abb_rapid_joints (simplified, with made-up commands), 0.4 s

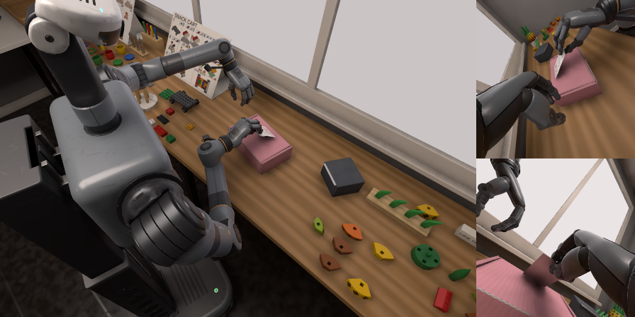R joints 21 0 -68 69 -82 -67 106, 522 162 944, 85 5 -53, 53 3 85, 0, tips 17 40 122, 24 53 124, 6 52 124, -13 49 120. L joints 21 56 -13 91 90 -78 -58, 558 341 942, 1 0 -100, -33 94 0, 30, tips 17 -23 124, 26 -70 125, 6 -70 125, -15 -70 121. Torso joints 727. Base. Camera 78 -450 1710, 32 53 -79, 86 -52 0
T_ROB_R: MoveAbsJ [20.9,-0.5,-68.1,69.2,-82.3,-67.2,106.4], v10, fine, tool0;
T_ROB_R: g_MoveTo 0.0;
T_ROB_R: Set_thumb [16.7,40.0,122.3];
T_ROB_R: Set_index [24.0,52.5,124.3];
T_ROB_R: Set_middle [5.6,52.4,124.2];
T_ROB_R: Set_ring [-12.8,48.9,119.8];
T_ROB_L: MoveAbsJ [20.6,56.1,-12.8,90.7,89.7,-78.3,-57.8], v10, fine, tool0;
T_ROB_L: g_MoveTo 30.3;
T_ROB_L: Set_thumb [16.8,-23.2,123.9];
T_ROB_L: Set_index [25.6,-70.0,125.0];
T_ROB_L: Set_middle [5.6,-69.9,124.8];
T_ROB_L: Set_ring [-14.7,-70.5,121.1];
Set_torso [727.2];
Set_base [0.0,0.0,0.0];

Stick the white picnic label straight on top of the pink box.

T_ROB_R: MoveAbsJ [19.9,-0.8,-69.9,66.1,-84.0,-68.6,109.9], v80, fine, tool0;
T_ROB_R: Set_thumb [17.0,48.0,119.3];
T_ROB_R: Set_index [23.1,46.5,122.0];
T_ROB_R: Set_middle [5.6,48.4,122.2];
T_ROB_R: Set_ring [-12.7,49.0,119.8];
T_ROB_L: MoveAbsJ [24.5,52.7,-19.0,94.2,84.6,-78.3,-53.4], v150, fine, tool0;
T_ROB_L: Set_thumb [17.1,-23.3,124.0];
T_ROB_L: Set_index [25.5,-70.2,125.0];
T_ROB_L: Set_middle [5.6,-69.9,124.9];
T_ROB_L: Set_ring [-15.2,-71.2,121.1];
Set_base [-0.1,0.0,0.0];
